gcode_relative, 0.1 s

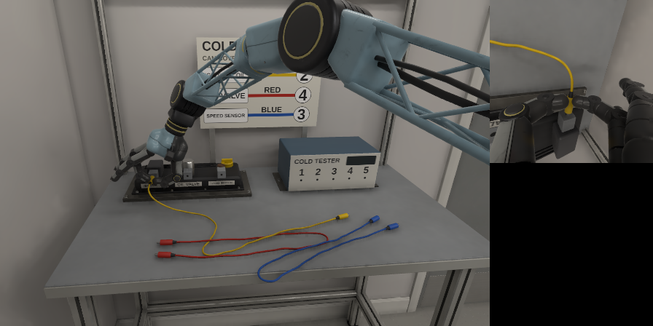R 1028 157 75, 21 42 -88, 31 83 47, 4, tips 0 -16 157, 30 94 176, 0 11 160, -30 95 177. Camera 163 383 498, 77 -50 -39, -54 -84 1

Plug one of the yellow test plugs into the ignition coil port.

G91 G1 X1.2 Y-1.3 Z-0.1 A0.3 B0.1 C0.0 S0.0
